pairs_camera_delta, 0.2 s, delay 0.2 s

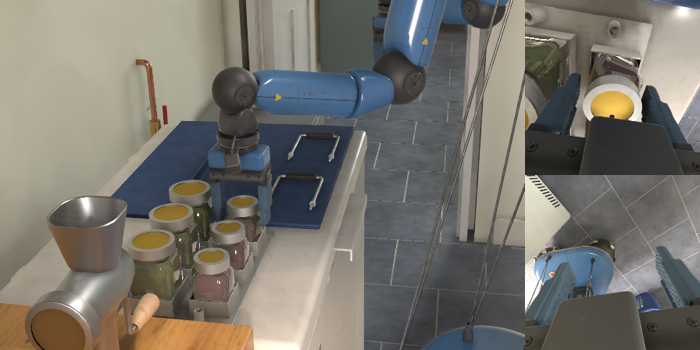R 347 -315 2185, 5 92 40, 62 -34 71, 94. L -34 67 1383, 4 92 40, 96 6 -26, 70. Base. Camera 677, -5 -92 -40

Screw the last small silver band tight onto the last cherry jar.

L: position x=+0 y=+0 z=+1 rotation rx=+0.0 ry=-0.4 rz=-0.4 grip=-25 | base forward=+0 left=+0 turn_left=+0.0
